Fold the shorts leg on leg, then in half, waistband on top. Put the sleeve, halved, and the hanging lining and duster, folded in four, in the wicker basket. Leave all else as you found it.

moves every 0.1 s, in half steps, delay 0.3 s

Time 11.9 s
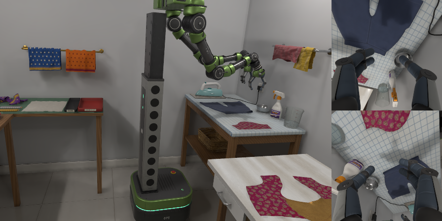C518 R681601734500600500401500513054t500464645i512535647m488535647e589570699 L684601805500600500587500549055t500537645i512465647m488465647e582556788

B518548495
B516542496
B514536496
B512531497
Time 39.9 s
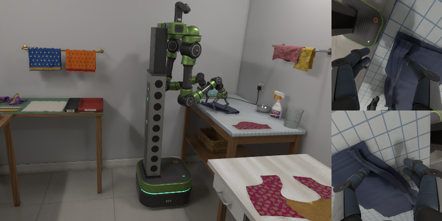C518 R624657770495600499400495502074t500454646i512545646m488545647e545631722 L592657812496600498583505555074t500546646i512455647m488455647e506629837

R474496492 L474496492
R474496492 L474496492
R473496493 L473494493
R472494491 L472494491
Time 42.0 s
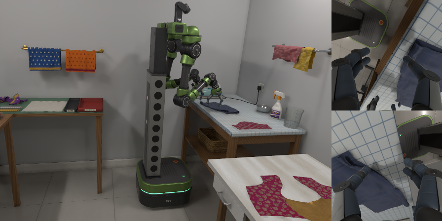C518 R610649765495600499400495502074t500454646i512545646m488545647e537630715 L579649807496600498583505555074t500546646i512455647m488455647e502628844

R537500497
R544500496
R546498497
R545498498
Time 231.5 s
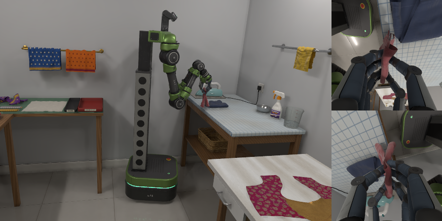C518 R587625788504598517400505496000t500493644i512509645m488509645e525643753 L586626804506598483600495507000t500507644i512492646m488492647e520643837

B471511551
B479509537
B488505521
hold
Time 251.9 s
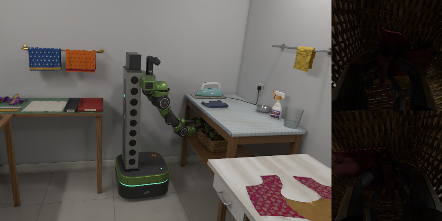C518 R634773843497598517404502471017t500483646i512516646m488517647e546717782 L629773859507598484595499532018t500518645i512483646m488483646e523718858

Li500499500
R499496498t500497500i500503500m500504500 Lt500503500i500497500m500496500
R499494498 L498496501t500503500
R499492498 L498492501
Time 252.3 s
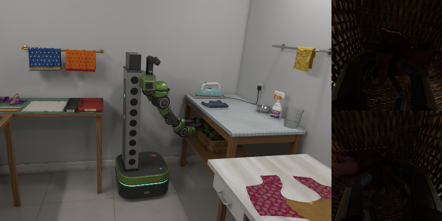C518 R634773843497598517404502471024t500479646i512520646m488519647e546717782 L630773859507598484595499532023t500521646i512480646m488481646e523718858

R500488500 L498488501
R500484500 L500484500
R500478500 L500478500
R498474501 L500472500
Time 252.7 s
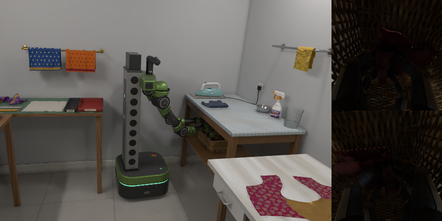C518 R634772843497598517404502471029t500476646i512522646m488523647e546717782 L629772859507598484595499532029t500524646i512477647m488477646e523718858

R497470499 L497468499
R497468499 L497468499
R499466498 L499468498
R499470498 L499470498
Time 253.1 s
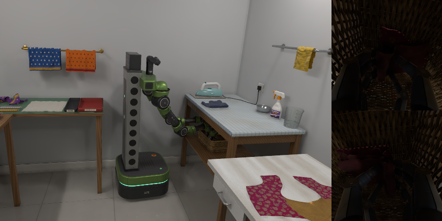C518 R634769843497598517404502471030t500476646i512523647m488523647e546717782 L630769859507598484595499532030t500524646i512477647m488477646e523718858

R500472500 L500472500
R500478500 L498476501
R500482500 L498482501
R500486500
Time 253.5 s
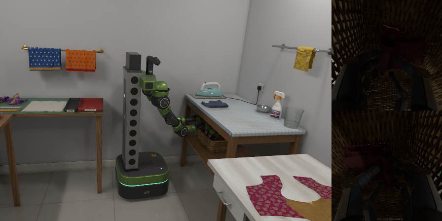C518 R634764843497598517404502471030t500476646i512523647m488523647e546717782 L630764859507598484595499532030t500524646i512477647m488477646e523718858

L499492498
L499496498
R497498499
hold
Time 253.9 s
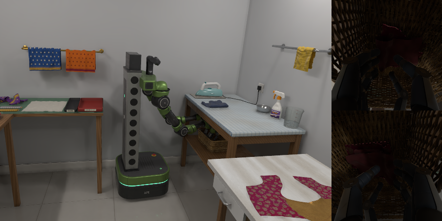C518 R634762843497598517404502471030t500476646i512523647m488523647e546716782 L629762859507598484595499532030t500524646i512477647m488477646e523717858

hold
R500498500499500498500 L500498500502502499500
R504498502501500497500 L501498502501504497500
R508498502501500495500 L505498501501504495500
R511498503502500492500 L509498504502502492500
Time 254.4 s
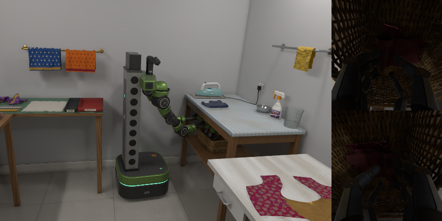C518 R634761843497598517404502471030t500476646i512523647m488523647e546716782 L630761859507598484595499532030t500524646i512477647m488477646e523717858

R515496503503500489500 L515496505503500489500
R519494505504500486500 L519494505504500486500
R525492507504500484500 L525492507504500484500
R527490507505500481500 L526490508505500481500
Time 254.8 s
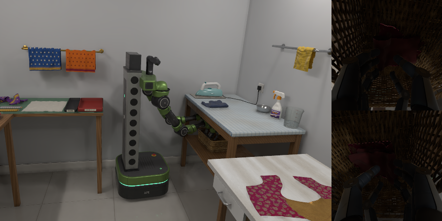C518 R636761844501598518404506471030t500476646i512523647m488523647e546717782 L631761859510598485595495530030t500524646i512477647m488477646e523718858

R527486507506500478500 L527486507508500477500
R526482508507500475500 L526482508508500474500
R520480507507500473500 L522480506507500473500
R515478505509500472500 L516478504506500471500
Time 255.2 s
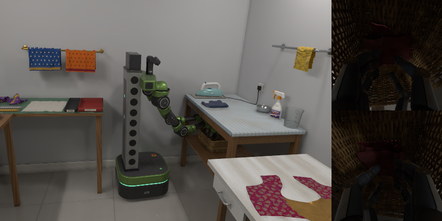C518 R640760845510597521406516471030t500476646i512523647m488523647e546717782 L636760861520597488594484530030t500524646i512477647m488477646e522718858

R508476502510500469500 L508476502508500470500
R503472501509500467500 L503472501509500467500
R499468498510500465500 L497468499510500465500
R497462499511500464500 L497462499510500462500
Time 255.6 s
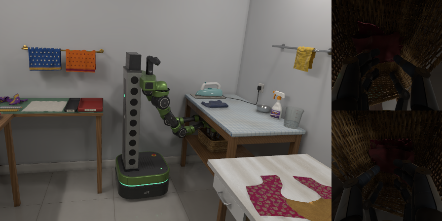C518 R644756846525593526409532473030t500476646i512523646m488523647e542720780 L639756862535593492590468529030t500524646i512477647m488477646e518721857

R496456500510500462500 L496456500510500462500
R495452499510500462500 L495452499510500462500
R495450499511500464500 L495450499511500464500
R495452499511500466500 L496452498511500466500
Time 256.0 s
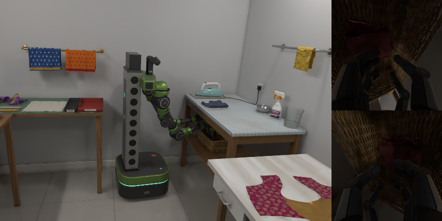C518 R644751846541586530417549475030t500476646i512523646m488523647e537724777 L640751862552586497583451527030t500524646i512477647m488477646e512725857

R495456499508500470500 L496456498508500470500
R495462499507500475500t500499500i500501500 L494460497507500475500t500501500i500499500
R485466495505500481500 L485464497505500481500
R474468492504500484500t500498500i500502500m500502500 L474468494504500484500t500502500i500498500m500498500
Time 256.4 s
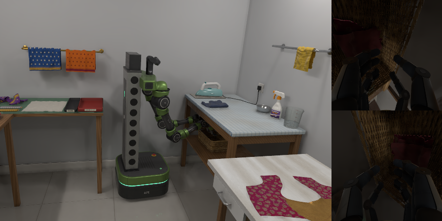C518 R644742846559572536430568479030t500476646i512523646m488523647e529729773 L639742862569572503570432522030t500524646i512477647m488477646e503729856

R460468486503502485500 L460470491504500486500
R448470481504502486500t500497500i500503500m500503500 L447472489504500486500t500502500i500497500m500497500
R439472477502502487500t500498500i500502500 L437472486505498488500t500502500i500498500
R434476473501502490500t500497500i500503500m500503500 L429476485505498488500t500503500i500497500m500498500
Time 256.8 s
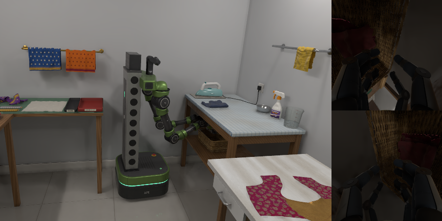C518 R641737845567564538437576481033t500475646i512524647m488524647e524731770 L636737861576565505563425520033t500526646i512476647m488476646e498732855

R429480472500502491500m500502500 L424480484m500498500
R428484470500504493500t500498500i500502500m500502500 L424484484503498494500t500502500i500498500m500498500
R430490471500504496500 L425488485
R433494471t500498500i500502500m500502500 L428494486t500502500i500498500m500498500
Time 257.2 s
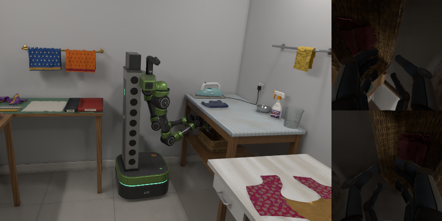C518 R630732841571560537442580482039t500472646i512527647m488527647e515735765 L625733858580559507557420519038t500528646i512473647m488473646e487735854

R435498470496504500500i500502500 L430498490501498502500m500498500
R434500469495504503500t500497500i500503500m500503500 L428500491500498504500t500503500i500497500m500497500
R433500467494504506500 L426500492500498507500
R432502465495504507500t500498500i500503500m500503500 L424502493499498510500t500502500i500497500m500497500
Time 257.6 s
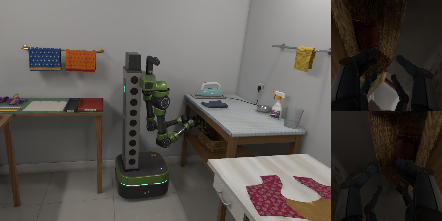C518 R619731836573559536443581483042t500470646i512529647m488529647e506737758 L613731856581558508556419519042t500530646i512471647m488471647e475737855

R433504463493504508500i500502500 L424502495499498510500m500498500
R433504463493506511500t500498500i500502500 L422504496498498513500t500502500i500498500m500498500
R433504463493506511500 L422504496498498513500
R433504463493504511500 L422506496497498515500
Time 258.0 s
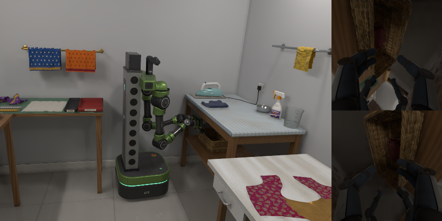C518 R608732830571562532440578482047t500467646i512532647m488532647e499738752 L600732855578562509560422520047t500532646i512468647m488468647e465738855

R434504462492504514500 L423506498497498515500
R436504461492504514500 L425504497497500515500
R437506462492504514500 L427504498497500515500
R440506463492504514500 L427506498497498515500
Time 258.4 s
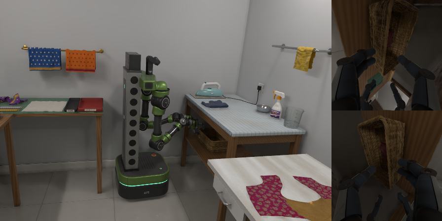C518 R598733824569567528435574481049t500466646i512533647m488532647e494738747 L589733854573567509565427521049t500534646i512467647m488467646e457737856

R441508465491502517500 L428508499497498518500
R442508464492502518500 L431508500498498520500
R441508462491502521500 L431508500496498521500
R443508461492502523500 L432508502497498523500
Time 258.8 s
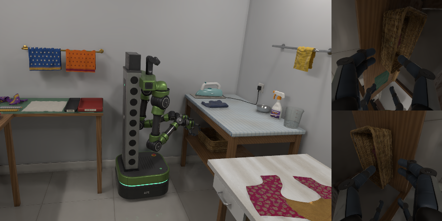C518 R588734817564574523429567479049t500466646i512533647m488532647e489737741 L577734853567574508571433523049t500534646i512467647m488467646e448736858

R447508464491502521500 L436508502495500524500
R452510468491502521500 L442508503495500524500
R458510471491502521500 L448508502496500521500
R465508474492502518500 L455508502497498518500
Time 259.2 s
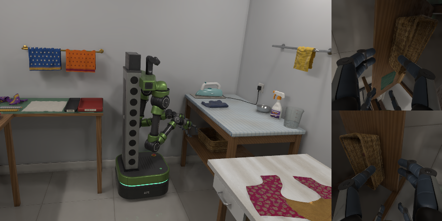C518 R577736810553583518421556476049t500466646i512533647m488532647e485736735 L564736854556582507579444525049t500534646i512467647m488467646e441734860

R472506479495500515500 L463508503497498515500
R477504483495500512500 L471506502498500513500
R484504488 L480504502499500510500
R489502493499500505500 L487502501
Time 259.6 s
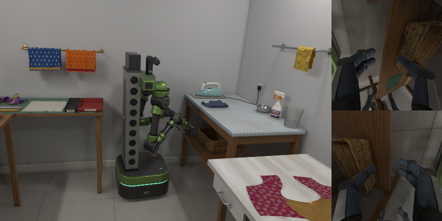C518 R571737806545588514416547475049t500466646i512533647m488532647e484735733 L556737854548588505584453527049t500534646i512467647m488467646e438734860

hold
R496500498
hold
hold
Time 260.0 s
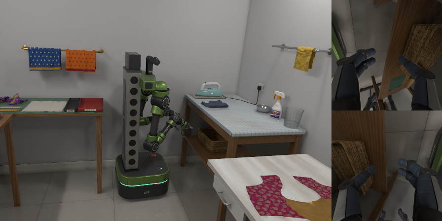C518 R568738804541590512414543474049t500466646i512533647m488532647e483735732 L553738854543590504586457527049t500534646i512467647m488467646e437733860

hold
R500498500 L499498498
R500492500e502494503 L499492498e502494499
R500486500e502488503 L500486500e502486499
R500476500e501478502 L500478500e500478500
R500470500e501470502 L498470501e500468500
R499462498e501460502 L498462501e500460500
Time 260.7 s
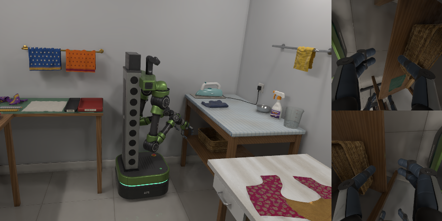C518 R568737804541590512413543474049t500466646i512533647m488532647e483734733 L553737854543590504586457527049t500534646i512467647m488467646e437733860

R499454498e501454502 L498454501e500454500
R497446499e504450502 L499446498e503452498
R498438501e506450506 L499438498e508452498
R500440500e506450506 L499438498e508450498
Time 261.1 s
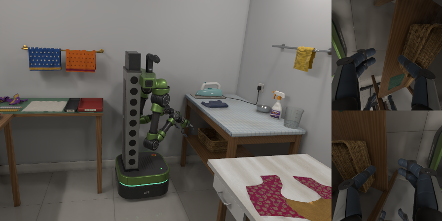C518 R568731804541590512413543474049t500466646i512533647m488532647e483729733 L553731854543590504586457527049t500534646i512467647m488467646e437727860

R500442500e505450504 L500442500e506450499
R500446500e502450503 L500446500e502450499
R499448498e501450502 L500448500e502450499
R499450498e500450500 L500450500e500450500
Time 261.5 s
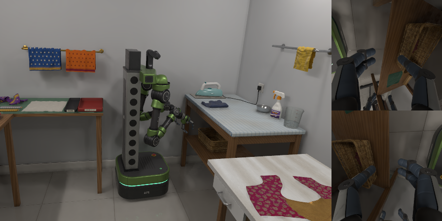C518 R568721804541590512413543474049t500466646i512533647m488532647e483721733 L552721854543590504586458527049t500534646i512467647m488467646e438719860

R499450498e500450500 L500450500e500450500
R498450501e500450500 L499450498e500448500
R498452501e500448500 L497452499e498448501
R498452501e500448500 L497452499e498448501
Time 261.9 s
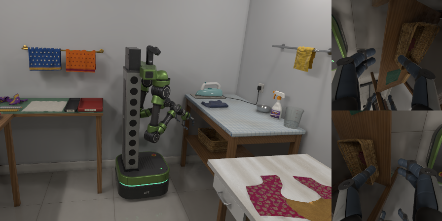C518 R568713804541590512413543474049t500466646i512533647m488532647e483712733 L553713854543590504586457527049t500534646i512467647m488467646e438711860

R499448498e501450502 L498448501e500448500
R499446498e501450502 L500446500e502450499
R500446500e501450502 L500446500e502450499
R500448500e501448502 L500448500e502448499
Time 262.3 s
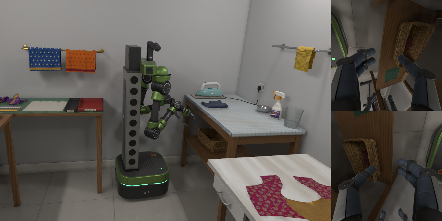C518 R568706804541590512413543474049t500466646i512533647m488532647e483706733 L552706854543590504586458527049t500534646i512467647m488467646e438704860

R500450500e501448502 L499450498e500448500
R499450498e500448500 L499450498e500448500
R499448498e501448502 L499448498e500448500
R497448499e501448502 L498448501e500448500
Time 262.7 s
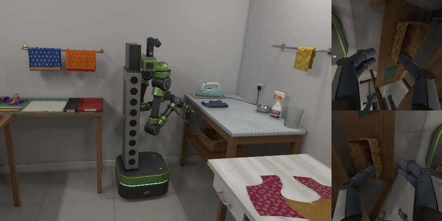C518 R568696804541590512413543474049t500466646i512533647m488532647e484695734 L553696854543590504586457527049t500534646i512467647m488467646e438694860

R498450501e500448500 L498450501e499448498
R498452501e500448500 L498452501e499448498
R500450500e500448500 L500450500e500448500
R499450498e500448500 L499450498e500448500
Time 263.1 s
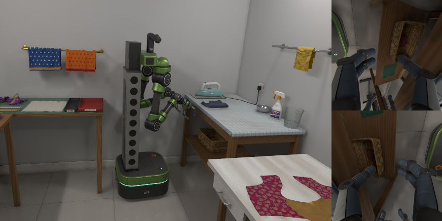C518 R568687804541590512413543474049t500466646i512533647m488532647e484687733 L553687854543590504586457527049t500534646i512467647m488467646e438685860

R499448498e501448502 L499448498e502448499
R499450498e500448500 L499448498e500448500
R500446500e504448502 L500446500e502448499
R498446501e501448502 L500446500e502448499
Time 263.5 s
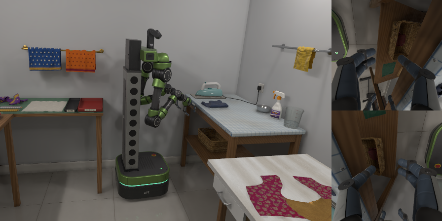C518 R568679804541590512413543474049t500466646i512533647m488532647e483678733 L553679854543590504586457527049t500534646i512467647m488467646e438677860

R498448501e501448502 L498448501e500448500
R497448499e501448502 L497448499e500448500
R499450498e500448500 L497448499e500448500
R499448498e501448502 L499448498e502448499
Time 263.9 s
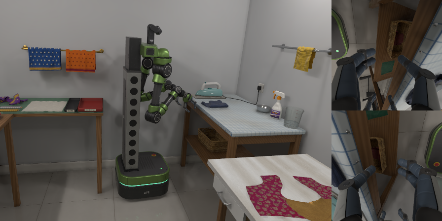C518 R568672804541590512413543474049t500466646i512533647m488532647e483672733 L553671854543590504586457527049t500534646i512467647m488467646e438670860

R499448498e501448502 L500448500e502448499
R500448500e501448502 L500448500e502448499
R500448500e501448502 L500450500e500448500
R498448501e501448502 L497448499e500448500
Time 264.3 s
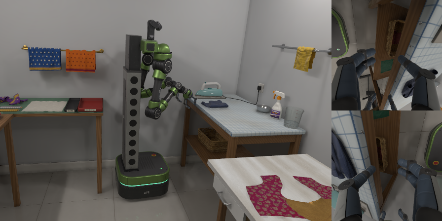C518 R568662804541590512413543474049t500466646i512533647m488532647e483661733 L553662854543590504586457527049t500534646i512467647m488467646e438660860

R497448499e501448502 L497448499e500448500
R497448499e500448500 L497448499e500448500
R499450498e500448500 L500450500e500448500
R499450498e500448500 L500450500e500448500
